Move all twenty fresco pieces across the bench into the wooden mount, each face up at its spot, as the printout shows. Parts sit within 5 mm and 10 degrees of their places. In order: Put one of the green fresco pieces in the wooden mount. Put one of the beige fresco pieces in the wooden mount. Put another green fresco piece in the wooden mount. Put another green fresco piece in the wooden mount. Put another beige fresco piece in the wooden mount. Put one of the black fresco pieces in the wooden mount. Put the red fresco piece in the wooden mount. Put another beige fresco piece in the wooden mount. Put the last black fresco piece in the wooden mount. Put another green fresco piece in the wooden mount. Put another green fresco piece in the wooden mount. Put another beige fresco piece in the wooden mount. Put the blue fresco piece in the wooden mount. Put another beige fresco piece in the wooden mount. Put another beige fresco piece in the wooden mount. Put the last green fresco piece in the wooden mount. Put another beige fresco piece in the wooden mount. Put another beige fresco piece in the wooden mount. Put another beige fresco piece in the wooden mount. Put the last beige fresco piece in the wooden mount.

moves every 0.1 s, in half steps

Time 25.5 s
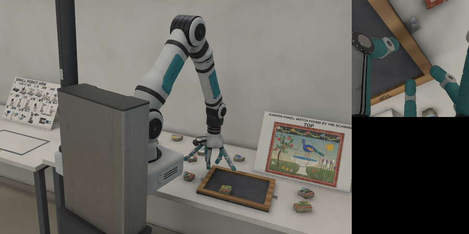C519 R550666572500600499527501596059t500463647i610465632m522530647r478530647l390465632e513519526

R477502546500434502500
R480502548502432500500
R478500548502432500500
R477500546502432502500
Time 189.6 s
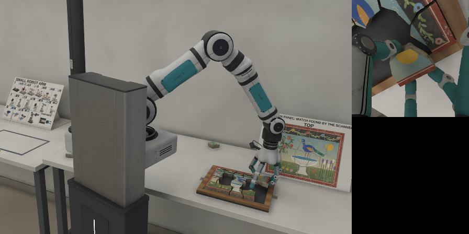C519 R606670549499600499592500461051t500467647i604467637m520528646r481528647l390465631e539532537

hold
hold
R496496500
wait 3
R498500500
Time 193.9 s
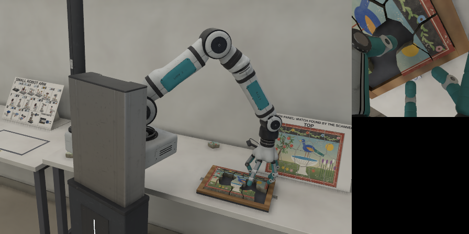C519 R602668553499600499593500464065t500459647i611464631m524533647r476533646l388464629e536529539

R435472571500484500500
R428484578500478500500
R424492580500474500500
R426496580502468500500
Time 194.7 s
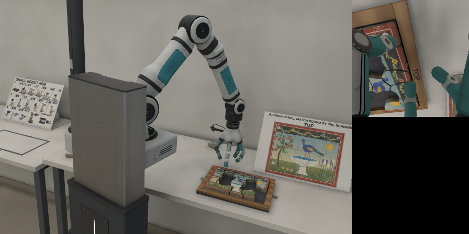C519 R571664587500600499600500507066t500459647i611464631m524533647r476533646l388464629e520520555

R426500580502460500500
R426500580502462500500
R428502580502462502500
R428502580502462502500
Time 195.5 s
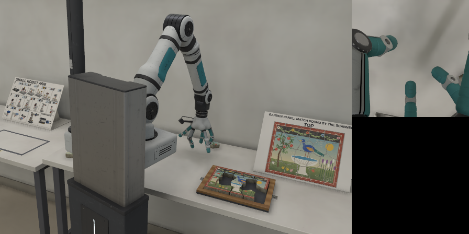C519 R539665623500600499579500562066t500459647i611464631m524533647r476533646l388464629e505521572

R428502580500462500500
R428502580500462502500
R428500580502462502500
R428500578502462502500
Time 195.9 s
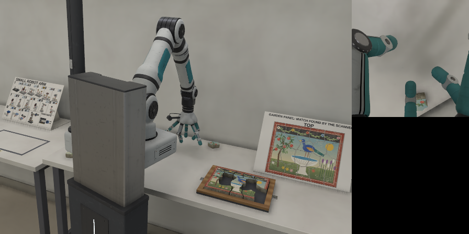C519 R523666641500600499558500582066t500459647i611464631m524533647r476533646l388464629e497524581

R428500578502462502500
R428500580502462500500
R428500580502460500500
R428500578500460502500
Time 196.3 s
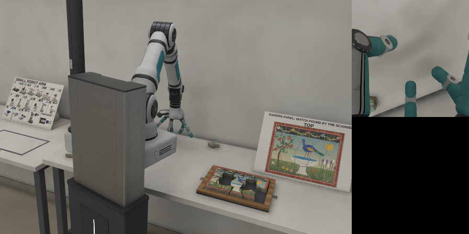C519 R506666659501600500531500595066t500459647i611464631m524533647r476533646l388464629e489530590

R428500580500462502500
R428500580502464500500
R428500580502466500500
R431500573502470502500
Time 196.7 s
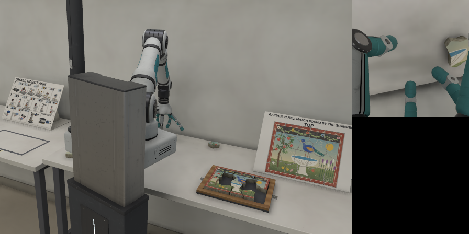C519 R490667677501600499504501600066t500459647i611464631m524533647r476533646l388464629e481539598

R437500567502476502500
R450498556502484500500
R463498541502490500500
R478498522
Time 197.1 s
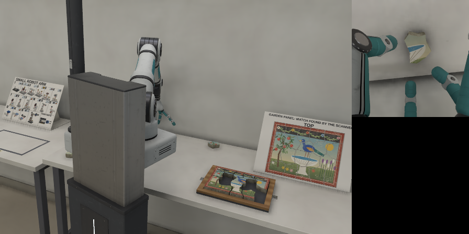C519 R479667689500600500490500599066t500459647i611464631m524533647r476533646l388464629e476548604

R490498507
hold
hold
R502498498500498500500
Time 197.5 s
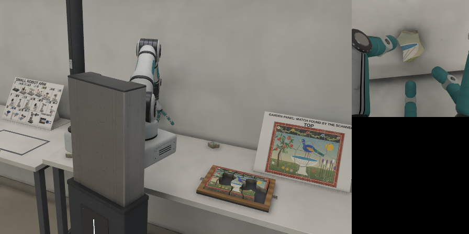C519 R477667691500600500489500599066t500459647i611464631m524533647r476533646l388464629e475549604

R502500498
R502512496
R504526494500498500500
R504538494500496500500
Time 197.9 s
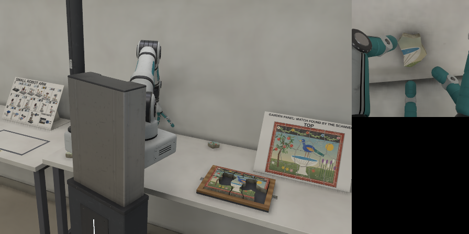C519 R478671690500600500488500599066t500459647i611464631m524533647r476533646l388464629e475550605

R504544496
R502538496
R500524498
R500510496
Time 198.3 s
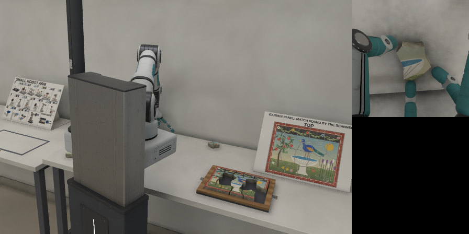C519 R478679690500600500487500599066t500459647i611464631m524533647r476533646l388464629e476555608

R500502496
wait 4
R502496496
hold
hold
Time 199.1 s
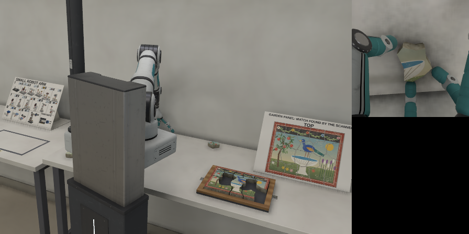C519 R478679690500600500487500599066t500459647i611464631m524533647r476533646l388464629e476555608

R502498498
hold
Rt500502500i502500498m499498500r500499500
Rt500505500m497496500r502496500
Rt500505500
Rt500505500i502499498m497496500r503496500
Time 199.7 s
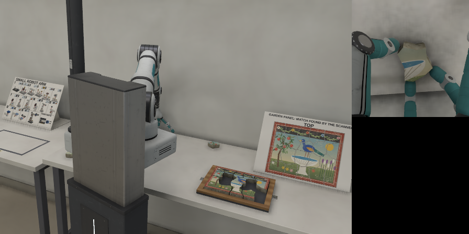C519 R478679690500600500487500599057t500464647i610465632m521530647r478530646l388464629e476555608

Rt500505500m497496500r503496500
Rt500505500m497496500r503496500
Rt500501500m500499500r503496500
Rt500503498m499498499r501499499
Rt500506497i499500500m497495498r502497498l501500501
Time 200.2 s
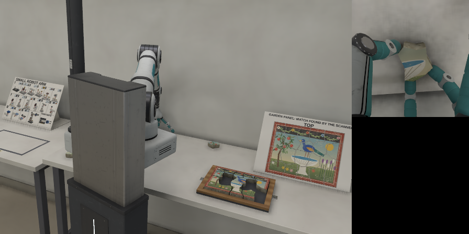C519 R478679690500600500487500599052t500466647i611464631m520528647r480528647l388464629e476555608

Rt500510496i496501503m495493497r504495497l504501503
R500494498t500510497i494502505r504494498l506502505
R500474498i495502504l506502505
R502454494i497501503m495493497r504494498l506502505
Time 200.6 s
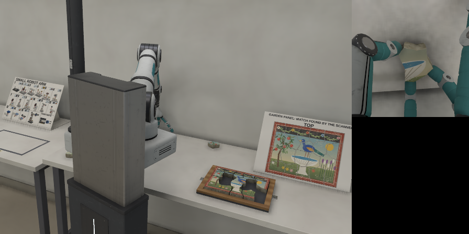C519 R478676690500600500487500599051t500468646i602467639m520528647r480528646l393466634e476554607

R511444481i498501501l506502505
R523448464500504500500i499500500l506502504
R542460443500514500500i498501501l506502504
R554472422500524502500i495502503l507502504
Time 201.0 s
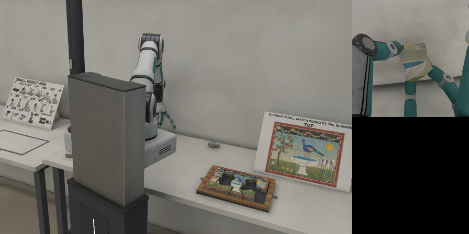C519 R485667681500600500494500600050t500468647i599468640m519528647r480528646l400468639e478543601

R562482413500534502500i494502504l506502504
R561490411500542500500
R561494409498552498500t500508497i496501502l505501503
R563496409498560500500i499500501l505502503
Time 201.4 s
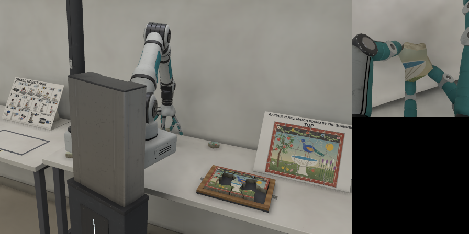C519 R499665662500600500529500596050t500468647i593470644m519528646r480527646l406470643e485531591

R563498411500562500500i499500500l505502503
R563498411500564500500
R561496411498564500500i501500499
R561496409498564500500i499500500m496492497
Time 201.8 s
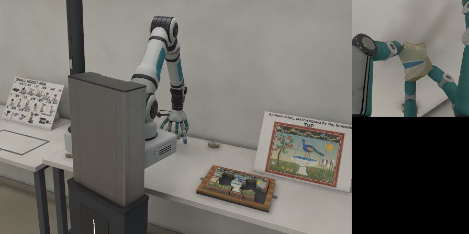C519 R512665643499600500570500571050t500468647i593470643m519528646r480527646l410471645e491524582

R561498409500564498500i497501501
R563498411500564498500
R563498411500562500500
R561498411498562500500
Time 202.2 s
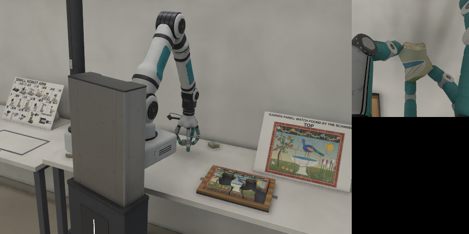C519 R526665623500600501595500530050t500468647i590471645m520528646r480527646l411471645e498519573

R561498409498564500500
R561498409500564500500
R563498409500564498500
R563498411498562498500
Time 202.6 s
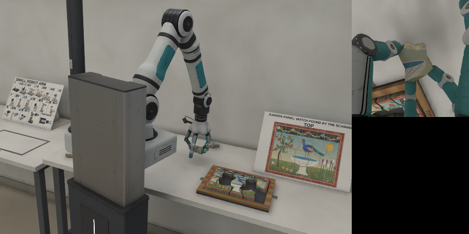C519 R540665604500600501598500482050t500468647i590471645m520528646r480527646l411471645e504516564

R561498411498562500500
R561498411500564500500
R563498411500564498500
R563498411498564498500
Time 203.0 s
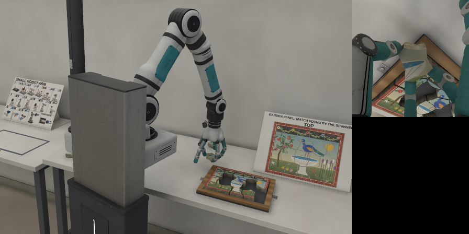C519 R554665585500600501578501438050t500468647i590471645m520528646r480527646l411471645e511515555

R561498411498562500500
R561500411498562500500
R561500411498564498500
R563498411500564498500
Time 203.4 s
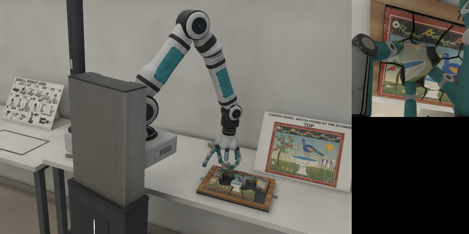C519 R568665566500600500540500408050t500468647i590471645m520528646r480527646l411471645e518515546

R563500411500558498500
R559504411498552500500
R556506420498544500500
R549508430498534498500
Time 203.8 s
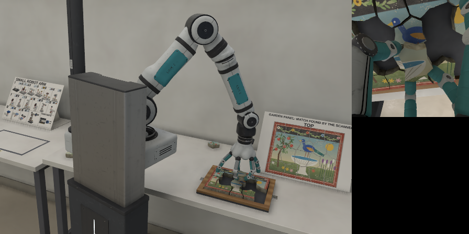C519 R581666548500600501504501400050t500468647i590471645m520528646r480527646l411471645e525518537

R532514451498522498500
R518518473500514500500
R509512489
R502504496
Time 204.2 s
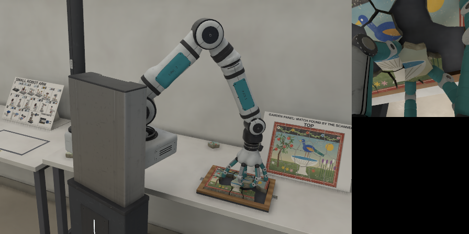C519 R585669543499600501495501400050t500468647i590471645m520528646r480527646l411471645e530522534

hold
R498498500498500498500
hold
hold
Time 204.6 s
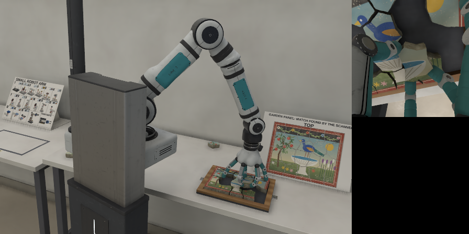C519 R585669543500600500495500400050t500468647i590471645m520528646r480527646l411471645e530522534

hold
hold
hold
R496498500i499500500m495493497r505495498
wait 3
R498500500
R496506500502500498500
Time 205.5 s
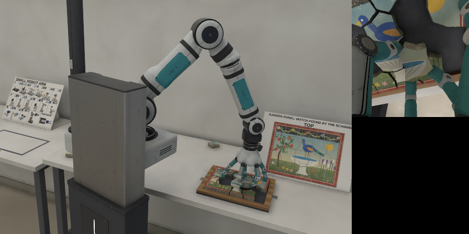C519 R584670543500600500495500400050t500468647i589471645m520528646r481528646l411471645e530521534

R496508498
R496508498
R498508500
R500508500
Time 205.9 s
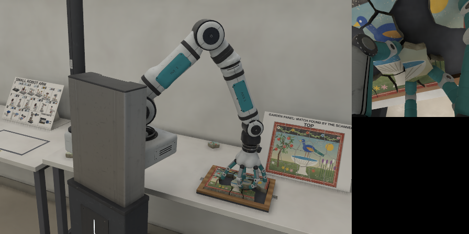C519 R584672543501600500495500400050t500468647i589471645m520528646r481528646l411471645e531522535

R498508498
R498504498
hold
hold
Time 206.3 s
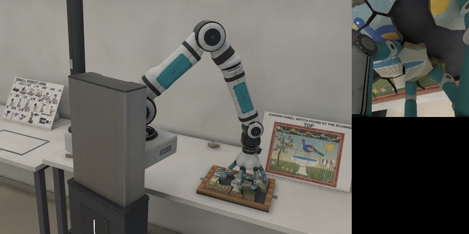C519 R584673543501600500495500400050t500468647i589471645m520528646r481528646l411471645e532523535

Rt500507497m495494497r504494497
Rt500503499m498497499r502497499
Rt500499500m501500500r500501500
Rr500501500
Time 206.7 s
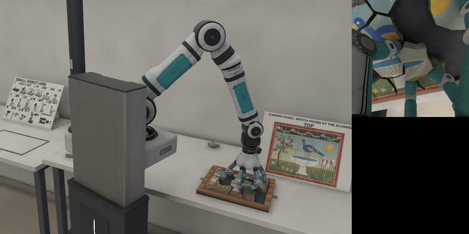C519 R584673543501600500495500400053t500466647i589471645m521528647r480528646l411471645e532523535

Rm500501500r499501500
Rt500499500m500501500r499501500
Rt500498500i503499499m501502500r499502500l497499499
Rt500496500i506498497m502502500r498502500l494498497
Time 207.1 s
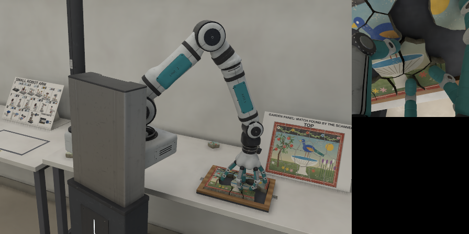C519 R584673543501600500495500400056t500465647i590470644m521530647r479530646l409471645e532523535

Ri512496493l487496492
Ri513496492m501501500l484495489
Ri512496492l485495489
Ri509497493l489496492
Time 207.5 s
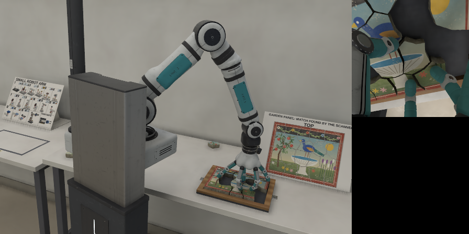C519 R584673543501600500495500400060t500462647i604466636m522531647r478531646l392465634e532523535

Ri507498495l494498495
Ri505498496l497499497
Ri504499497
Ri504499497l496499496
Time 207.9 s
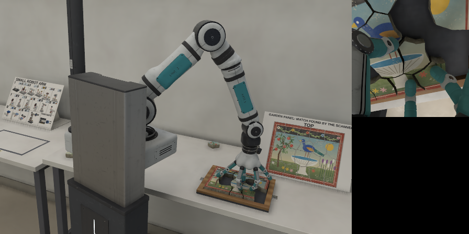C519 R584673543501600500495500400060t500462647i610464631m522531647r478531646l391465632e532523535

R498484500t500496500m502503500r497503500l496499496
R496464502t500494500m504505500r496505500
R483460513500498500500l496498496
R466468529500494500500t500497500
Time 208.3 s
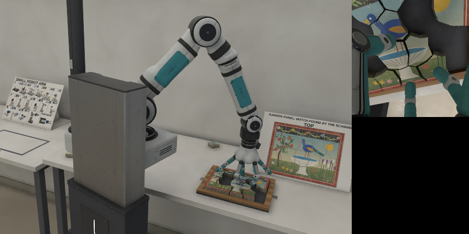C519 R582667545501600500496500400071t500457647i613463629m526535647r474535646l389464631e527520535

R451476544500486500500
R440484555500478500500l499500499
R432492559500468500500
R430496559500458500500
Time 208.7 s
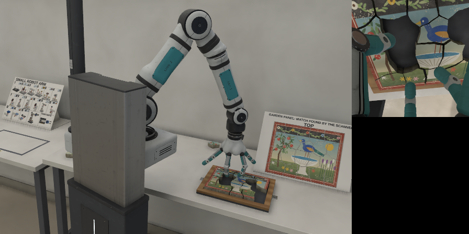C519 R569664557502600500516500401072t500456647i613463629m526536647r474536646l388464630e519515540

R432496559500448500500
R432498559500440502500l498499498
R432500559500436502500
R432502559500434502500
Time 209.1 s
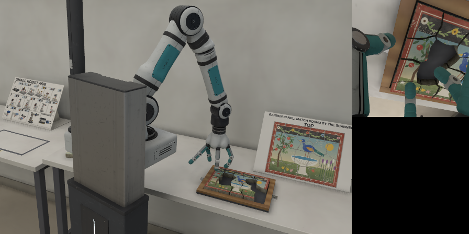C519 R554664570501600500558499418073t500456647i613463629m526536647r474536646l387463629e512512546

R434502559500432500500l499500499
R434500561502432500500
R432500559502432502500
R432500559500432502500
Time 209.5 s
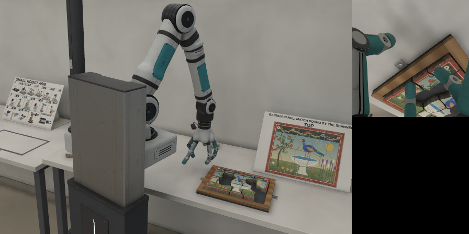C519 R539665584501600500591499458073t500456647i613463629m526536647r474536646l388464630e505511552

R432502559500432502500
R434502561500432502500l498499498
R434500559502432502500
R434500559502432502500
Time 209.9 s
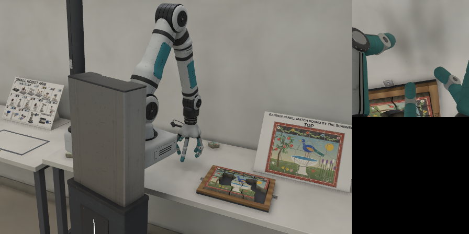C519 R524665597501600500600499509073t500456647i613463629m526536647r474536646l387463629e498511559

R432500559500432500500l500500499
R432502559500432500500
R434502559500432502500
R436500559500432502500
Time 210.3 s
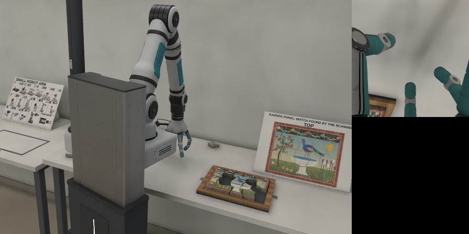C519 R510666610501600499582499558073t500456647i613463629m526536647r474536646l391465633e491513566

R434500559502432502500l498499498
R434500559502432502500l498499498
R434500559500432502500
R434500559500432502500l496499496
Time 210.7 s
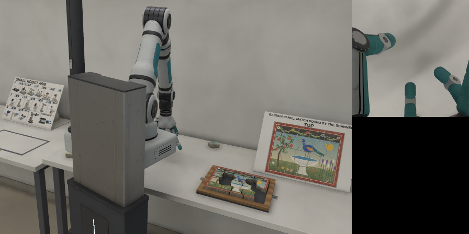C519 R495666624501600500542500591073t500456647i613463629m526536647r474536646l392465633e484515573

R434500559500432502500
R434500557500432502500l497499498
R434500559500432502500
R434500559500432502500l496499496
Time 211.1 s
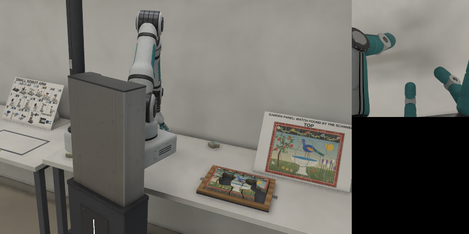C519 R480666637500600499491501600073t500456647i613463629m526536647r474536646l390464632e477519579

R434500559502432500500
R434500557502432500500
R434500557500434502500
R434500559500436502500
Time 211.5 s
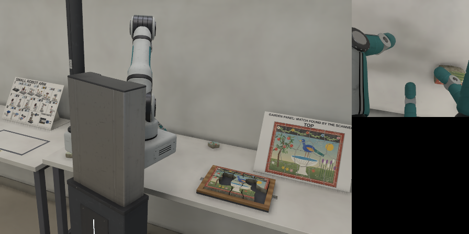C519 R466667650500600499444501583073t500456647i613463629m526536647r474536646l387464629e470524586

R434500559500440502500
R434500557502448500500
R442500551502458500500
R449498544500466502500
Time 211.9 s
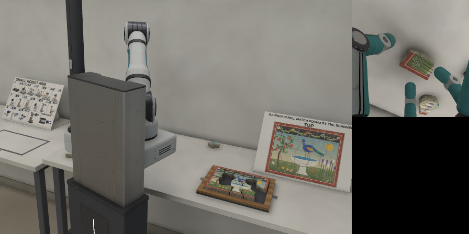C519 R452667662501600500418501557073t500456647i613463629m526536647r474536646l387464629e463531592

R463498535500476502500
R474498524502486500500
R485498511502494500500
hold
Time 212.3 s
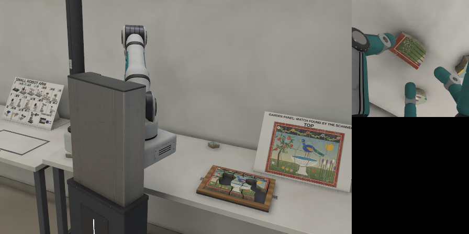C519 R447668667500600500412501548073t500456647i613463629m526536647r474536646l387464629e460534594

R500498498
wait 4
R502498496
hold
R502498496
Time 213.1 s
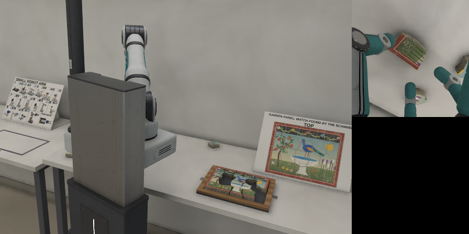C519 R447668667500600500413500549073t500456647i613463629m526536647r474536646l387464629e460534594

hold
hold
R502510498500504500500
R504526498500506500500
R504540498500506500500
